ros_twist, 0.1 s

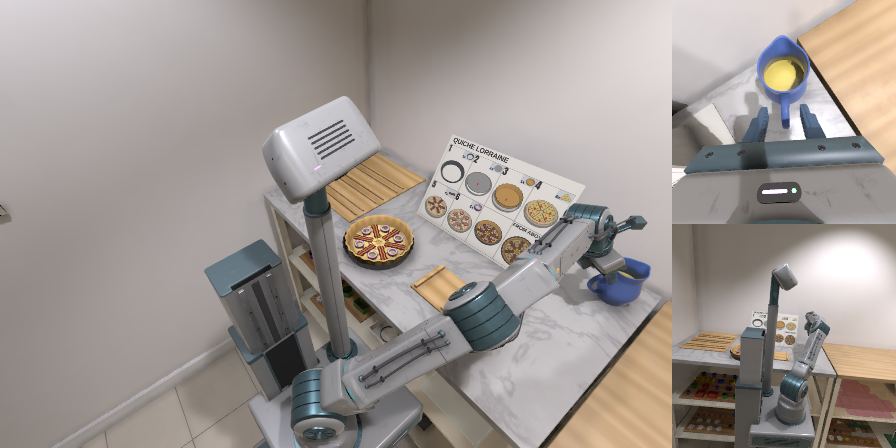R 275 724 116, 26 46 -85, 87 -49 1, 45. Base. Camera 358 -87 820, -64 40 -65, 60 79 -10

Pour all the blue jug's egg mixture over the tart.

twist: {linear: {x: 0.026, y: -0.001, z: -0.102}, angular: {x: 0.00, y: -0.01, z: 0.19}}
gripper: {position: 0.045}
cmd_vel: {linear: {x: 0.000, y: 0.000}, angular: {z: 0.00}}
